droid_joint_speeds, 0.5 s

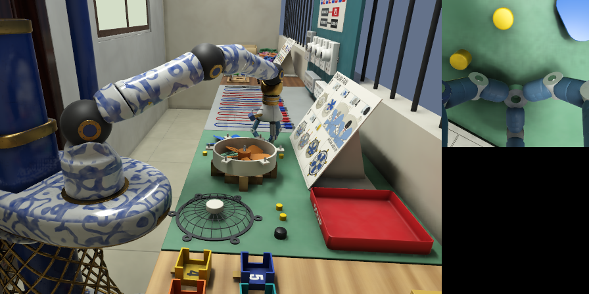R joints -49 64 29 50 -27 73 -49, 368 544 816, -1 -1 -100, -51 86 -1, 16, tips 0 -16 132, 14 8 132, -14 8 132. Torso joints 454. Base. Camera 613 -569 1256, -33 87 -38, 93 36 1

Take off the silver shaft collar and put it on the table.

[-0.01, 0.05, -0.01, 0.00, -0.01, -0.05, 0.00, 0.99, 0.000, 0.000, 0.000, 0.001, -0.002, -0.001, 0.000, 0.002, 0.001, 0.000, 0.000, 0.000, 0.000]
